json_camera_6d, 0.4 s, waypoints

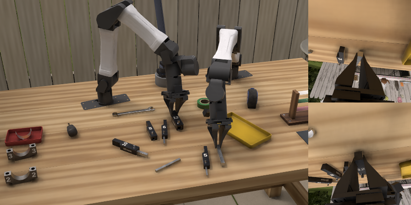R 76 41 1577, 10 99 12, 97 -12 22, 18. L 217 145 1392, 5 100 -6, 100 -5 3, 11. Camera 840, -2 -87 -50
{"right": {"position": [0.076, 0.041, 1.577], "rotation": [-0.237, -0.097, 0.967, 0.967, -0.123, 0.225], "gripper": 0.018}, "left": {"position": [0.217, 0.145, 1.392], "rotation": [-0.029, 0.061, 0.998, 0.998, -0.047, 0.032], "gripper": 0.011}}

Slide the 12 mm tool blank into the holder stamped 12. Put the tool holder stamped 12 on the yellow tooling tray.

{"right": {"position": [0.084, 0.007, 1.559], "rotation": [-0.352, -0.066, 0.934, 0.919, -0.212, 0.332], "gripper": 0.008}, "left": {"position": [0.232, 0.114, 1.361], "rotation": [0.191, 0.130, 0.973, 0.976, 0.077, -0.202], "gripper": 0.006}}
